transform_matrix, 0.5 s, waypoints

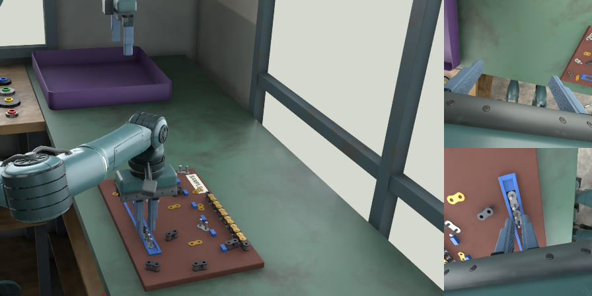R 429 -284 41, 0 0 -100, -100 0 0, 13. L 508 202 267, 0 0 -100, 0 -100 0, 110. Base. Camera 127 -1281 727, 38 82 -44, 92 -39 7
right matrix: -0.004 -1.000 -0.004 0.429 -1.000 0.004 0.001 -0.284 0.000 0.004 -1.000 0.041; gripper: 0.013
left matrix: 1.000 0.001 0.001 0.508 0.001 -1.000 0.001 0.202 0.001 -0.001 -1.000 0.267; gripper: 0.110
base: 0.000 0.000 0.000

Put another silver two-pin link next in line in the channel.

right matrix: 0.209 -0.978 -0.004 0.489 -0.978 -0.209 0.000 -0.290 -0.001 0.004 -1.000 0.059; gripper: 0.017
left matrix: 1.000 0.001 0.001 0.507 0.001 -1.000 0.000 0.202 0.001 0.000 -1.000 0.267
